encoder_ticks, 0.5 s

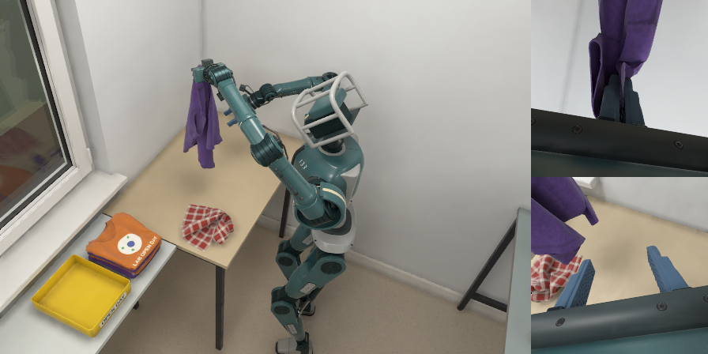R joints 80 97 -79 128 -101 37 15, 458 -343 315, 76 30 -58, 37 -93 1, 66. L joints 142 3 -111 58 -30 41 -8, 534 -147 674, 48 -77 -42, 84 54 -1, 3. Torso joints 450. Base. Camera 191 1342 1649, 3 -71 -70, -99 -12 7
2958,3154,1154,3499,901,2466,2221,66,3663,2086,786,2703,1709,2515,1956,3,450,0,0,2048

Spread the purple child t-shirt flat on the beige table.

2958,3154,1154,3499,901,2466,2221,66,3662,2086,786,2704,1709,2514,1955,5,450,0,0,2048
